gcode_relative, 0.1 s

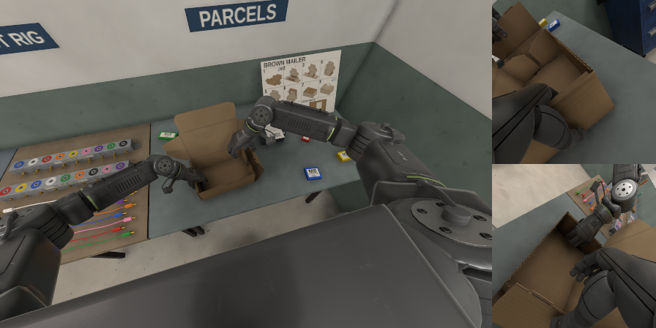R 474 -108 144, 7 -16 -98, 1 99 -16, 59, tips 13 -1 103, 18 71 106, 4 71 106, -10 72 102, -23 73 92. L 440 97 18, -11 8 -99, -6 99 9, 6, tips 13 -30 104, 17 -48 104, 3 -49 104, -10 -50 101, -24 -48 92. Base. Head -16 58. Camera 118 -19 662, 50 -14 -85, -27 -96 0

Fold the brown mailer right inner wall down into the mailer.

T1 G91 G1 X-1.2 Y-3.5 Z5.3 A1.6 B-0.7 C0.2 S52.2
T1 M100 (thumb) 0.0 1.0 0.3
T2 G91 G1 X0.0 Y0.0 Z0.0 A0.0 B0.0 C0.0 S0.0
